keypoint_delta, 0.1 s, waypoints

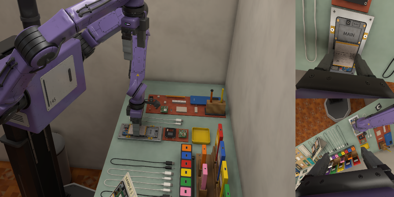R -43 462 972, 0 100 0, 39 0 92, 94. L -48 923 1118, -1 100 0, -12 0 -99, 62. Base. Camera 955, 0 56 83, 100 0 0

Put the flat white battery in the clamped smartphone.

R500500499 L500506500501500507499500493 B500500500
